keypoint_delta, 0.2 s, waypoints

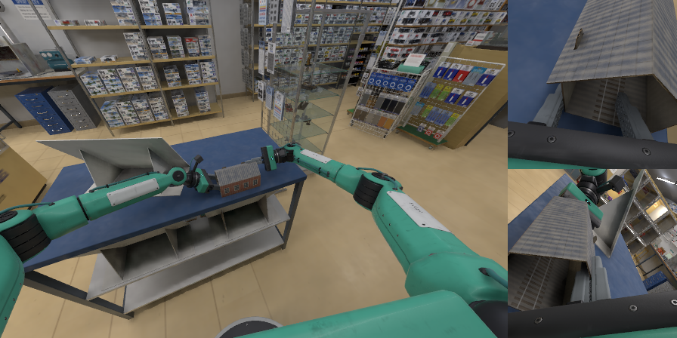R -25 487 595, -97 12 -22, -22 -82 52, 1. L -148 557 539, 71 57 41, 50 0 -87, 60. Camera 1393, 0 66 75, 100 0 0

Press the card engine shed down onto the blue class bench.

R501503500498498503500505498 L501505500495502503500501496
